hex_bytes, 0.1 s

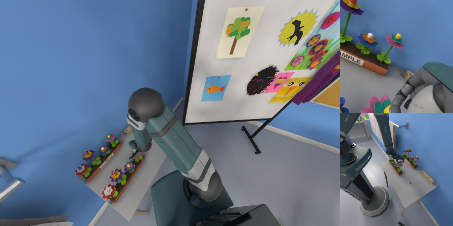R -246 771 334, -10 99 -9, -69 0 72, 0, tips 17 40 107, 19 52 109, 7 44 74. Base. Camera 962, 0 74 67, 100 0 0

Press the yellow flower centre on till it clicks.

7FA7EE82D800800800FFF8008008008008008008018047DD800800800
